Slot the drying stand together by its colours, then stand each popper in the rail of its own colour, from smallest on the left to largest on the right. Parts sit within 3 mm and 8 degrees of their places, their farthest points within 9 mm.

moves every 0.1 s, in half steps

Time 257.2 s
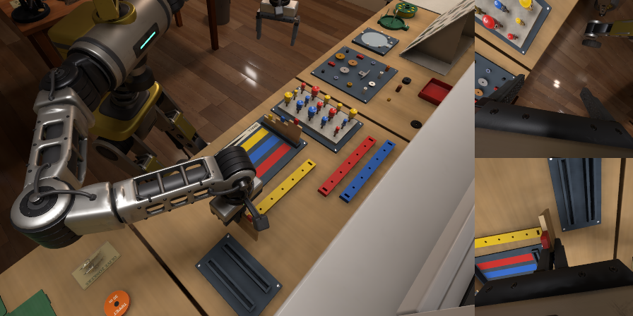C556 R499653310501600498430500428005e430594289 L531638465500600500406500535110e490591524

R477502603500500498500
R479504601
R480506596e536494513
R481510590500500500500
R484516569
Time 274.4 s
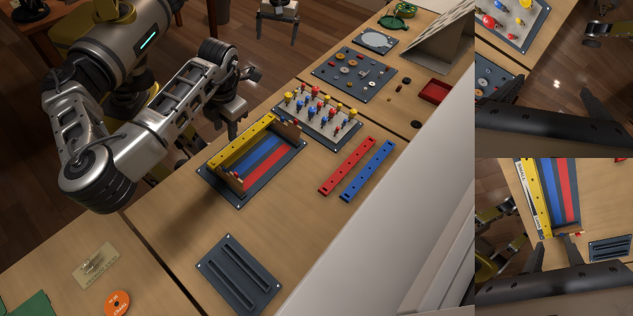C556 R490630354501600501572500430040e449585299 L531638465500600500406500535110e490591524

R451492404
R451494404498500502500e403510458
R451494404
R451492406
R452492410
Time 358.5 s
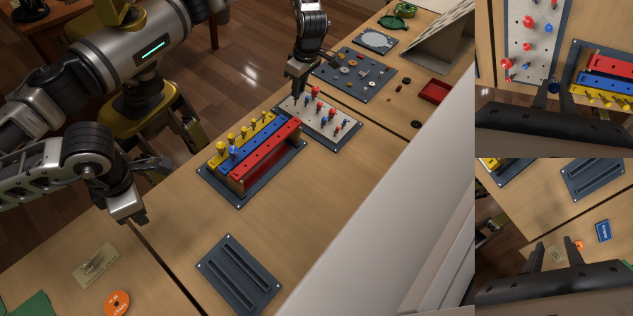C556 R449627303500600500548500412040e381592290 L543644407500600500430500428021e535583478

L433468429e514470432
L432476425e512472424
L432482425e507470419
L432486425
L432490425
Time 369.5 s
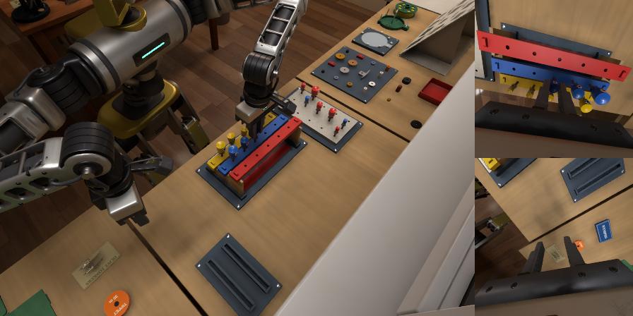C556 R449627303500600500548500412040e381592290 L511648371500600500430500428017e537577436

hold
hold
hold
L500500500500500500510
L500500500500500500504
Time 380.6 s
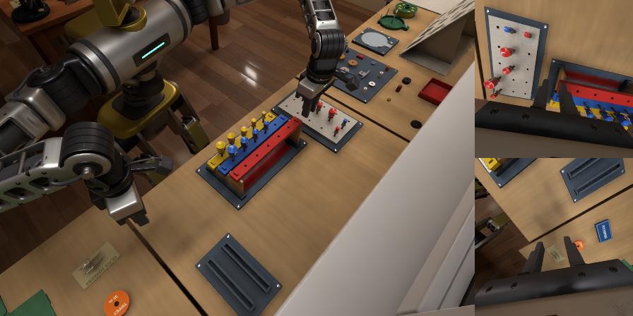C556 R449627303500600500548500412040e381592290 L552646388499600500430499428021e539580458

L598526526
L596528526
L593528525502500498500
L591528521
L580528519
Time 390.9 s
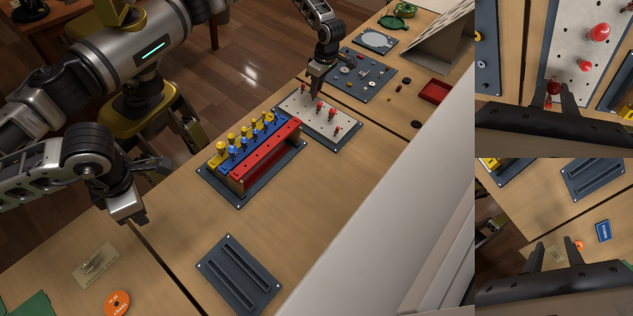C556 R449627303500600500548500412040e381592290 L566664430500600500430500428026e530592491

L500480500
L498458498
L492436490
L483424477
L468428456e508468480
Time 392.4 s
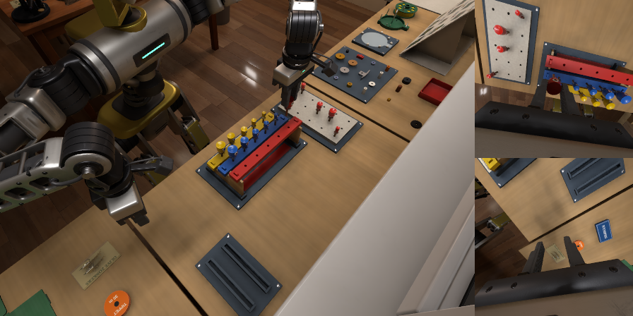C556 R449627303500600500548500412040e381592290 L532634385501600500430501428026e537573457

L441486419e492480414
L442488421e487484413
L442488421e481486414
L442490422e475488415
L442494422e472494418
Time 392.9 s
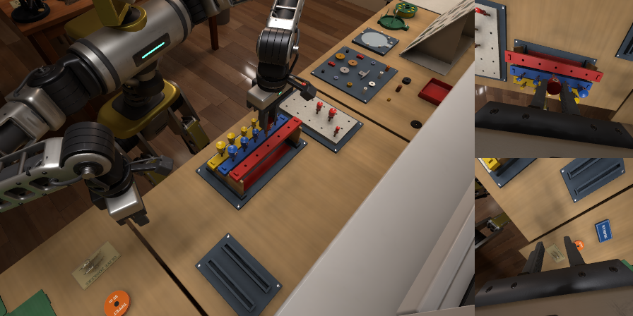C556 R449627303500600500548500412040e381592290 L518631365500600500430501428026e533568432

L445496424e468498419
L448502429e465500426
L459512445
L474522465
L490528484
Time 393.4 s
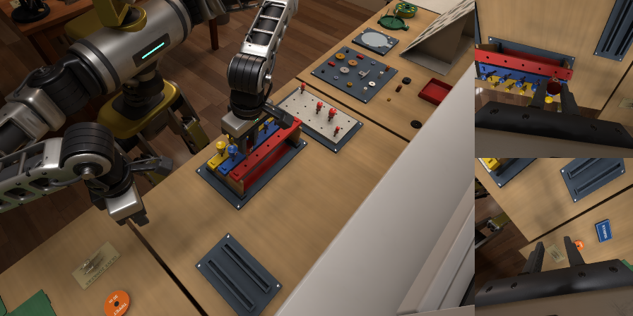C556 R449627303500600500548500412040e381592290 L504632347500600500430500428026e525569415

L497528497
L500516500
hold
hold
L500500502
L500502502
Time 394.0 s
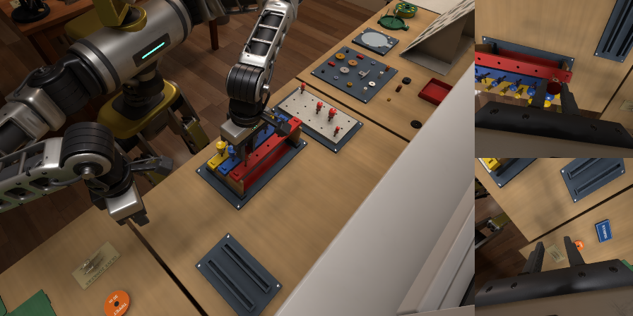C556 R449627303500600500548500412040e381592290 L504636345500600500430500428026e525571414

L498506502498500502500
L498508502
L500510500
L500510500
L500510500
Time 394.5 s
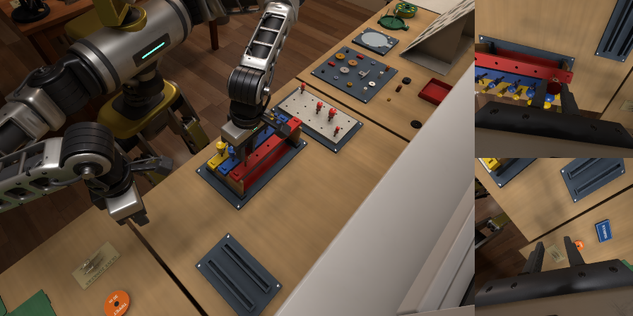C556 R449627303500600500548500412040e381592290 L503638346499600499430499428026e526573414

L500510500
L500510500
L500508500
hold
hold
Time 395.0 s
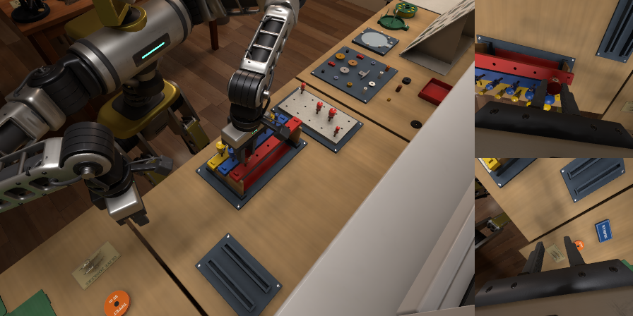C556 R449627303500600500548500412040e381592290 L503640346499600499430499428026e526573414

hold
L500502500500500500510
L500502500500500500504
hold
hold
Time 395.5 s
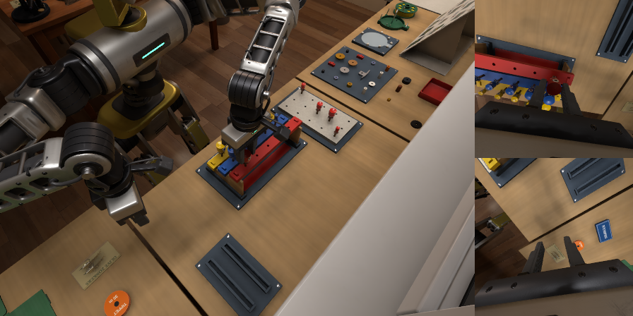C556 R449627303500600500548500412040e381592290 L503641346499600499430499428030e526574414

hold
hold
hold
L500480500500500500506
L502460502
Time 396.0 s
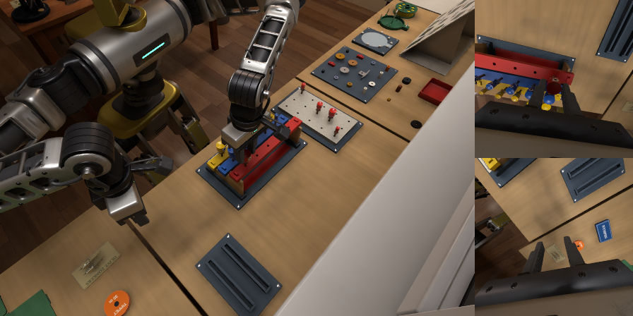C556 R449627303500600500548500412040e381592290 L503639346499600499430499428036e526573414

L515460513
L535472527500500500496e512482534
L559490546
L575506562
L582518566502500500500
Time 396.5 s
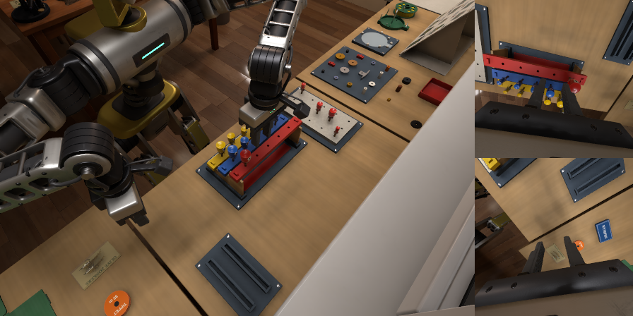C556 R449627303500600500548500412040e381592290 L515633355499600499430499428032e532571426

L584522566e528512572
L582524566
L582524568
L582526568
L582526566
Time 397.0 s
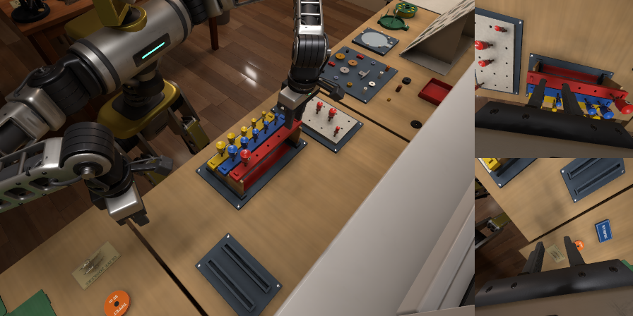C556 R449627303500600500548500412040e381592290 L538640374499600499430499428032e538576446

L580526565e506516558
L580526565
L579526563
L577528563
L577528561
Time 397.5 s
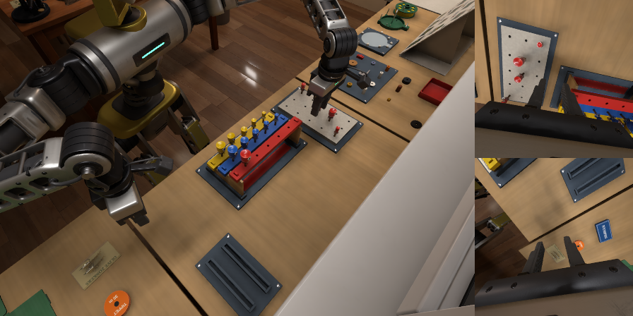C556 R449627303500600500548500412040e381592290 L560647392499600499430499428032e539583461

L572528558e498514529
L564530552
L554530543
L532534526
L512534510
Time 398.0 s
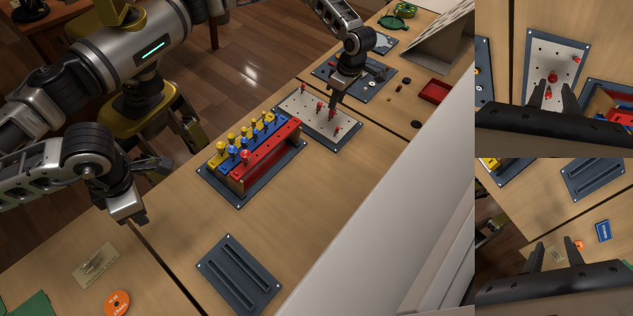C556 R449627303500600500548500412040e381592290 L576656405499600499430499428032e539588466

L502522502
hold
hold
hold
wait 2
L500500498
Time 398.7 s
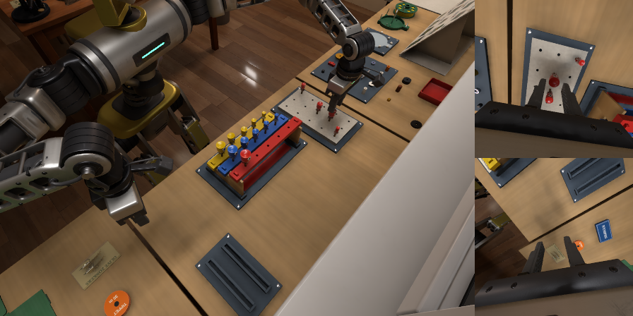C556 R449627303500600500548500412040e381592290 L576659405500600500430500428032e539589466

hold
hold
hold
L498512500
L498522500502500500500
L500528500
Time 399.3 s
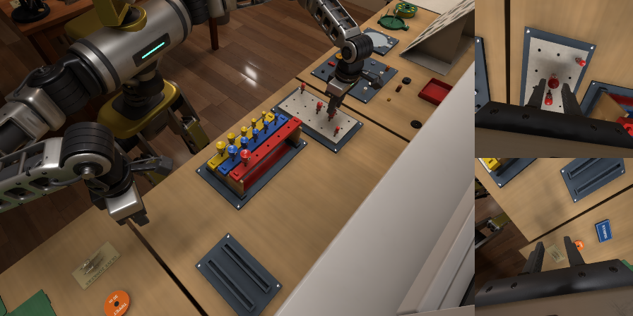C556 R449627303500600500548500412040e381592290 L576661405500600500430500428032e540590465

L502526500
L500516500
hold
hold
L500500500500500500485
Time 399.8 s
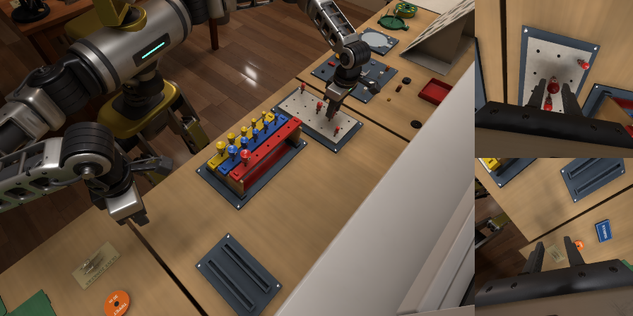C556 R449627303500600500548500412040e381592290 L576665405500600500430500428032e540591465

hold
hold
L500500500500500500492
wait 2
L500480500
L500456500e495478507
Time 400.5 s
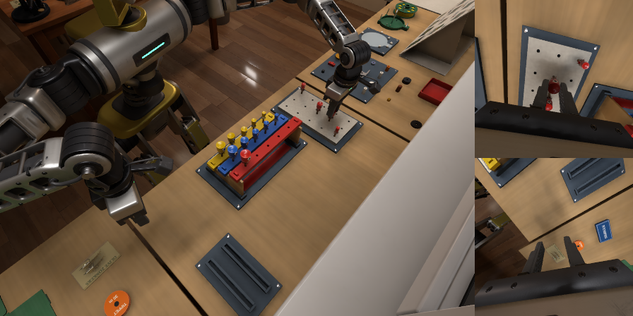C556 R449627303500600500548500412040e381592290 L576663405500600501430500428021e540591465

L492430493e495464503
L482414485
L463416471
L444430457
L431446445
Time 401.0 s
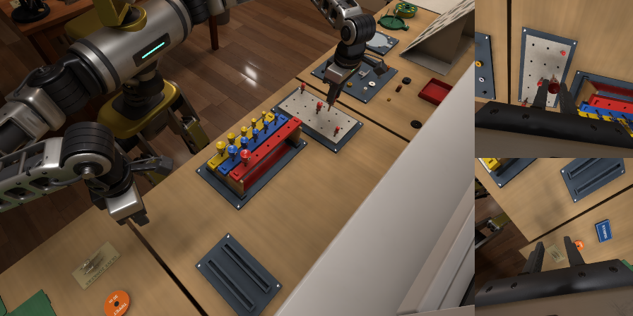C556 R449627303500600500548500412040e381592290 L568643399500600500430500428021e538582464

L426458440e497470468
L421470439e496470462
L419478438
L419484436
L418486434
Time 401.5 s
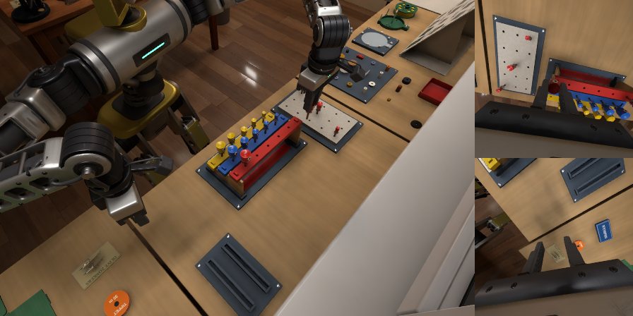C556 R449627303500600500548500412040e381592290 L546634382500600501430501428021e538575453

L419490436e491480441
L419490438e487480439
L421492437e484484436
L423492437e482486434
L425494438e478488435
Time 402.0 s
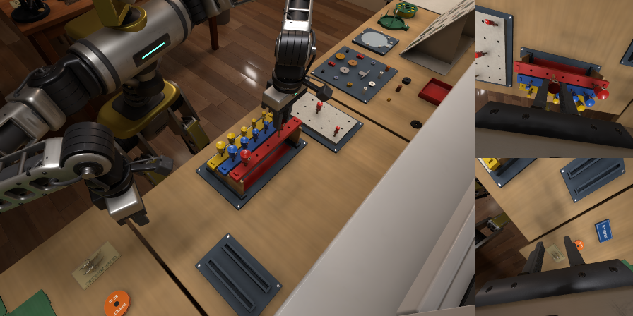C556 R449627303500600500548500412040e381592290 L524632364500600501430501428021e534570435

L428500444e476492438
L446508457
L465516473
L483524487
L495528497
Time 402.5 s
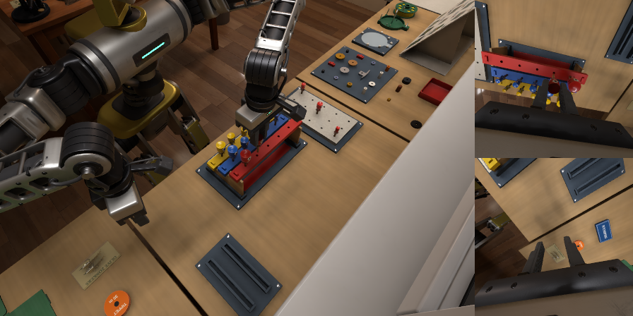C556 R449627303500600500548500412040e381592290 L511635354500600501430500428021e530570423

L500518500
hold
hold
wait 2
L500500502
hold
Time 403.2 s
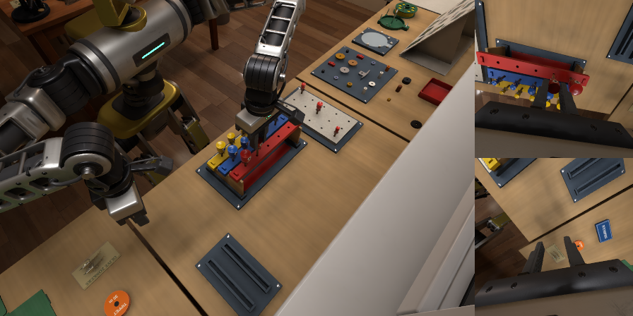C556 R449627303500600500548500412040e381592290 L511637354500600500430500428021e530571423

hold
hold
L500502500498500500500
L500504502497500503500
L500506502
L502510500
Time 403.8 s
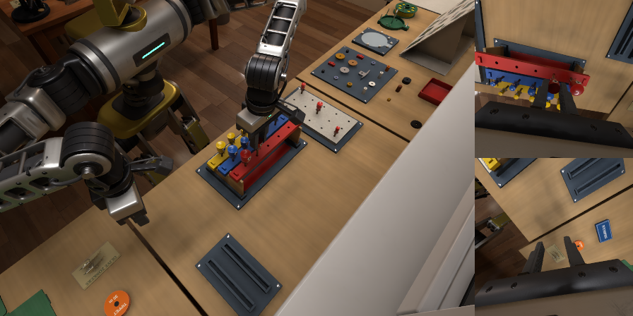C556 R449627303500600500548500412040e381592290 L511638354499600499430498428021e531572424

L500512498
L500512500
L500510500
L500510500
L500508500
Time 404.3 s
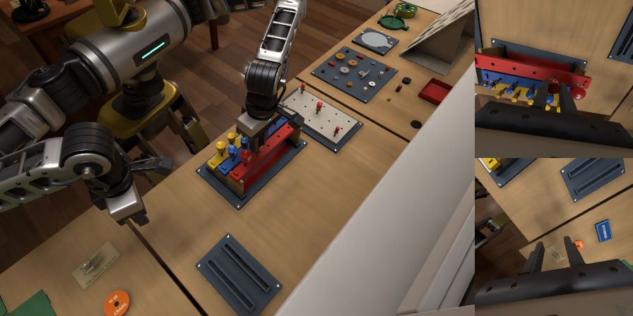C556 R449627303500600500548500412040e381592290 L511641354499600499430498428021e531574423

hold
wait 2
L500502500500500500510
L500502500500500500504
hold
hold
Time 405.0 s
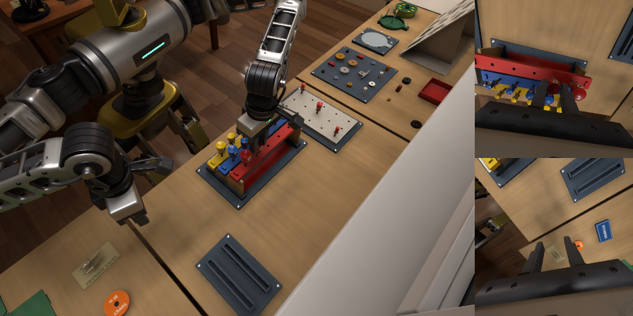C556 R449627303500600500548500412040e381592290 L511641354499600499430498428025e531574423

hold
hold
hold
hold
L500478500500500500506
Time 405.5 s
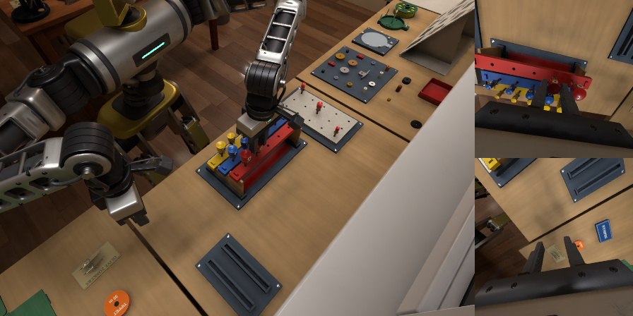C556 R449627303500600500548500412040e381592290 L511641354499600499430498428025e531574423

L503460503
L513456514e498476521
L526466525500500500496
L546488549
L564510570
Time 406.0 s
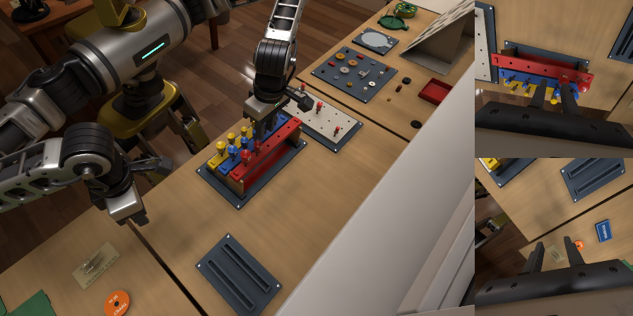C556 R449627303500600500548500412040e381592290 L517633360499600499430498428027e533570431

L574522578e526516582
L574526578e520518582
L572528576e513518579
L572530576
L572530576502500498500
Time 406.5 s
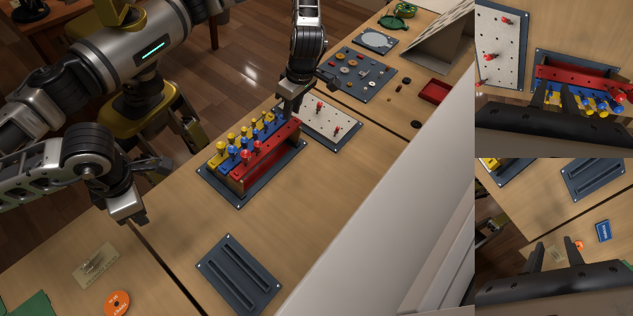C556 R449627303500600500548500412040e381592290 L537640382499600498430498429027e538576454

L572532576
L569532575
L569532573e494520557
L569532571
L564532570
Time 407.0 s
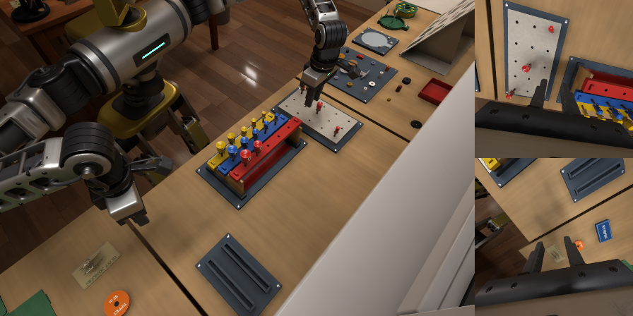C556 R449627303500600500548500412040e381592290 L557649402499600499430499429027e537583472

L559536563
L550536553
L529536531502500498500
L508534510
L500522500
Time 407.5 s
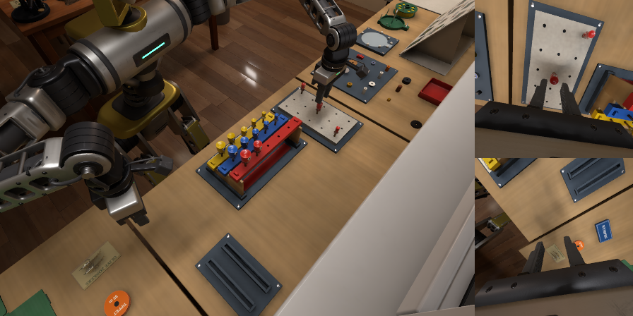C556 R449627303500600500548500412040e381592290 L567659414500600500430500429027e536589478

hold
hold
hold
hold
L502510500
L502522500
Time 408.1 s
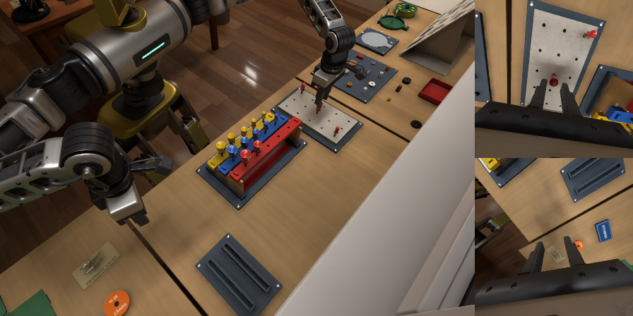C556 R449627303500600500548500412040e381592290 L567660414500600500430500428027e536589477

L500528500e504504491
L500526500e503500493
L500514500
hold
hold
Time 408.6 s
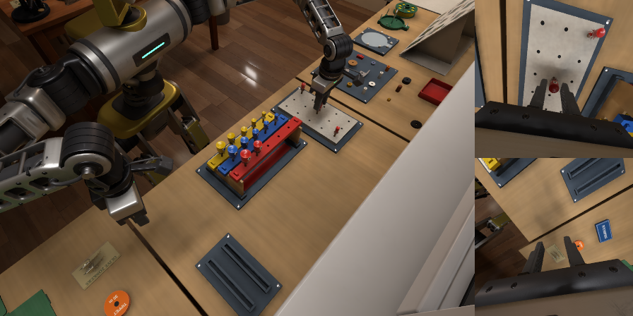C556 R449627303500600500548500412040e381592290 L567665414500600500430500429027e537590476

L500500500500500500485
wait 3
L500500500500500500492
hold
hold
L500480500
L500458500
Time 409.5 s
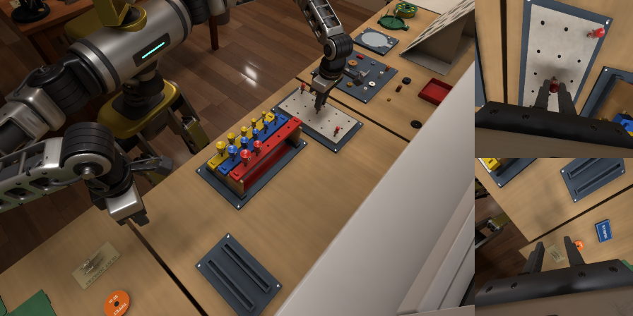C556 R449627303500600500548500412040e381592290 L567664414500600500430500428017e536589477

L494430493
L486412485
L470412468
L454424451e502462471
L442440439e504462460
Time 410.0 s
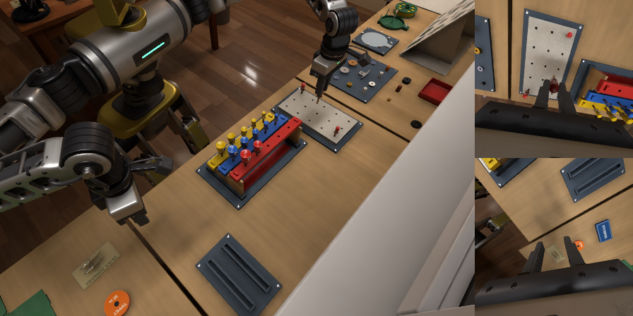C556 R449627303500600500548500412040e381592290 L562644409501600500430500428017e536582475

L436454432e505468450
L433466427e506472441
L431476425e504474436
L430480423e502476432
L430484423e499478429
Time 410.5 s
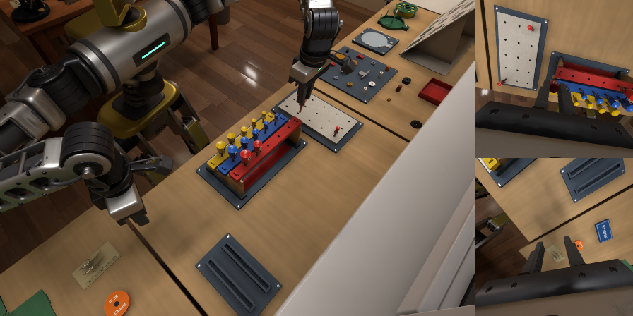C556 R449627303500600500548500412040e381592290 L542633387501600500430501428017e537574458

L431486425e494480426
L431490427e490482424
L433494427e487486423
L438500432e486492425
L452512449e488498443
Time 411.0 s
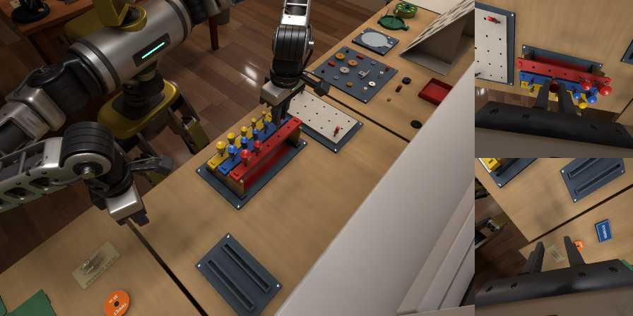C556 R449627303500600500548500412040e381592290 L524631366500600500430501428017e534569437

L470524468
L487530486
L497530497
L500518500
hold
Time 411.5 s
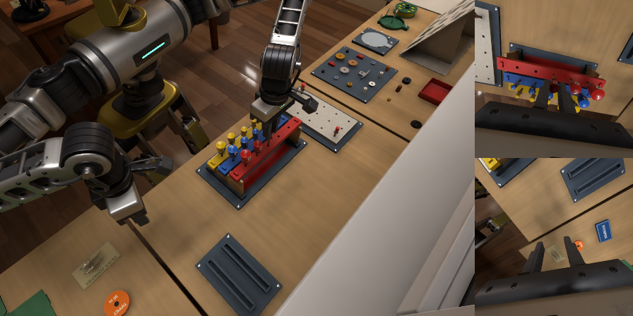C556 R449627303500600500548500412040e381592290 L520638362500600500430500428017e534572432

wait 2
L500502500
L500504500
L500508502502500500500
L500510500
L500512500
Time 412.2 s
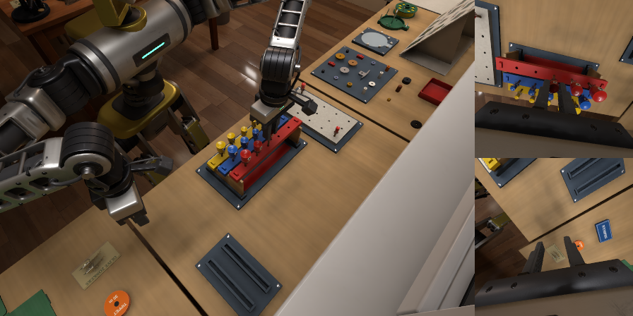C556 R449627303500600500548500412040e381592290 L520639362500600500430501429017e534572432

L500512500
L500510500
L500510500
hold
hold
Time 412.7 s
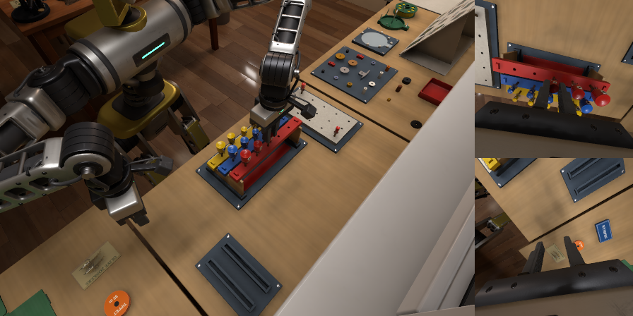C556 R449627303500600500548500412040e381592290 L520642362500600501430501428017e534573431

hold
L500502500500500500510
L500502500500500500504
hold
hold
hold
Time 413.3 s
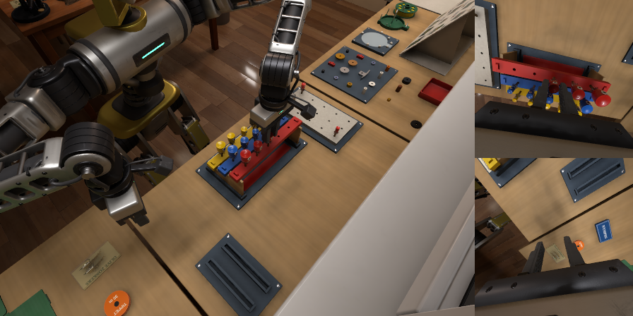C556 R449627303500600500548500412040e381592290 L520642362500600501430501428021e534574431

hold
hold
L500480500500500500506
L500462502
L507458513
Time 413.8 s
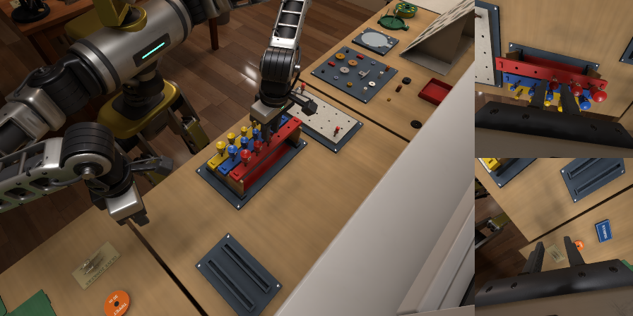C556 R449627303500600500548500412040e381592290 L520639362501600501430501429027e534572432

L514466528500500500497
L526486554e508490558
L537504578e513500581
L544516589e514512593
L544522591e510520594
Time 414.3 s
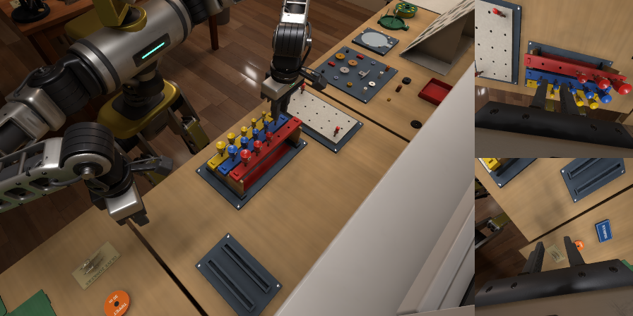C556 R449627303500600500548500412040e381592290 L528635379501600500430501429024e536571450

L544524589e504524593
L544526589e498526595
L544526589e493530590
L542526589e486532587
L542528589e480534586
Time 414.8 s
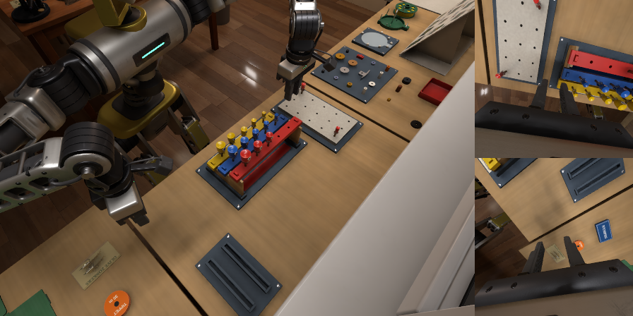C556 R449627303500600500548500412040e381592290 L539642403500600500430500429024e535579475

L543528585e476534579
L543528585e473534571
L541530583e469534566
L540530581500498500500e468534558
L537530578e468532550
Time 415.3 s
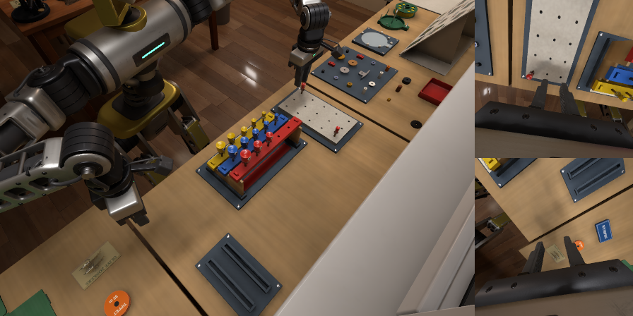C556 R449627303500600500548500412040e381592290 L551650427500600500430500428024e527589495

L534530570500500500500
L529532557
L517534531
L506532509
L500520500
